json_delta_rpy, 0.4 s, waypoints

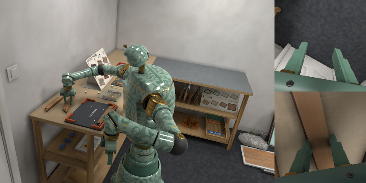R 477 -443 20, 0 1 -100, -94 33 0, 32. L 371 410 209, 1 0 -100, 25 97 0, 46. Base. Camera 602 1181 978, -35 -82 -46, -93 35 9

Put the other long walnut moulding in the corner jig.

{"right": {"position": {"x": -1.5, "y": 0.3, "z": 33.6}, "rotation": {"roll": 0.0, "pitch": 0.1, "yaw": 1.5}, "grip": 0.00}, "left": {"position": {"x": 0.1, "y": -0.1, "z": 0.0}}, "base": {"forward": 0.1, "left": 0.0, "turn_left": 0.0}}
